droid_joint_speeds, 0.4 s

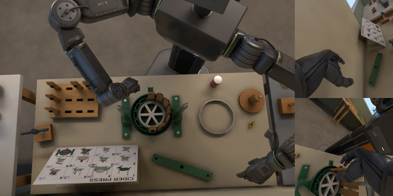R joints 117 35 -125 111 139 -74 -128, 371 -111 1018, 10 18 -98, -100 3 -9, 26, tips 13 21 104, 20 59 106, 5 59 105, -8 33 56, -18 33 50. L joints 126 98 -104 116 96 -68 1, 432 399 1141, 10 -4 -99, -93 34 -11, 32, tips 13 -9 104, 13 -70 106, 5 -36 62, -9 -34 56, -18 -32 50. Torso joints 747. Base. Camera 550 77 2048, -18 -11 -98, -50 87 0

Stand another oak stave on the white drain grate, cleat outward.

[0.03, 0.63, -0.11, -0.43, 0.01, 0.08, 0.59, 0.66, -0.001, 0.000, 0.003, 0.000, 0.000, 0.000, -0.001, 0.002, 0.000, 0.000, 0.000, 0.000, 0.000, 0.000, 0.000, 0.00, 0.00, 0.00, 0.00, 0.00, 0.00, 0.00, 0.60, 0.000, 0.000, 0.000, 0.000, 0.000, 0.000, 0.000, 0.000, 0.000, 0.000, 0.000, 0.000, 0.000, 0.000, 0.000, 0.000, 0.000, 0.000, 0.000]
